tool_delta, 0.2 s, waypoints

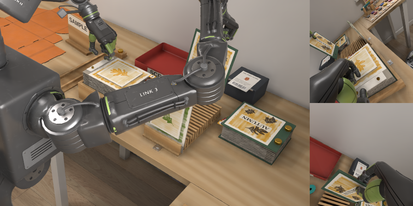R 229 589 1069, -8 100 -2, 72 7 69, 0, tips 16 41 123, 24 53 126, 7 56 124, -11 43 55, -22 42 51. L -135 714 1149, 1 100 0, -80 0 60, 18, tips 17 -24 106, 17 -69 107, 6 -44 75, -10 -40 66, -21 -39 60. Base. Camera 1632, 4 62 79, 100 -7 0

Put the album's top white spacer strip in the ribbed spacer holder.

R493504525492492492500t504519492i496488495m499492496r500500500l501499501 L500500500500500500501t500500500i500499500m500500500r500500500l500501499 B500500500
